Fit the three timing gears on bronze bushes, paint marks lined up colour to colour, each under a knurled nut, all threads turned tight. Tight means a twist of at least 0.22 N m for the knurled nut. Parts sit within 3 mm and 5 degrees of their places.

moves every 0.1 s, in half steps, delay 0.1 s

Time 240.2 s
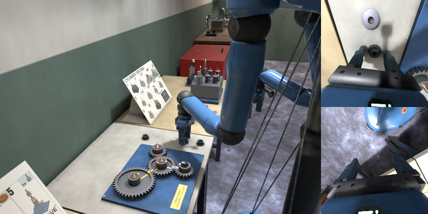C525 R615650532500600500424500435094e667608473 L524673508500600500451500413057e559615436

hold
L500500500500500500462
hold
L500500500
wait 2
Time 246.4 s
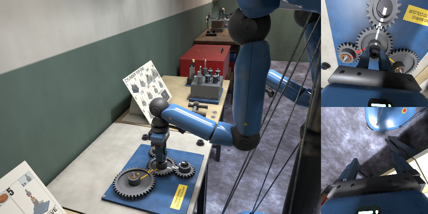C525 R615650532500600500424500435094e667608473 L495657455500600500459500409029e568615427

L502502500498620500500
L502502500498618500500
L502500500500618500500
L502500500500618500500
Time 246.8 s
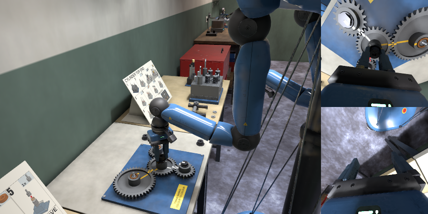C525 R615650532500600500424500435094e667608473 L495657455500600500403500476029e568615427

L502500500500618500500
L502500500500618500500
L502500500500616500500
L502500500500616500500
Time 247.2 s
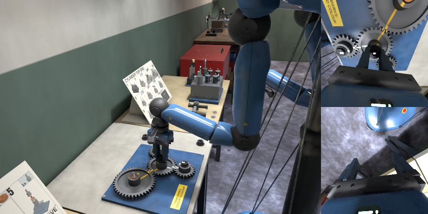C525 R615650532500600500424500435094e667608473 L495657455500600500421500561029e568615427

L502500500500618500500
L502500500500618500500
L502500500500608500511
L502500500500566500500
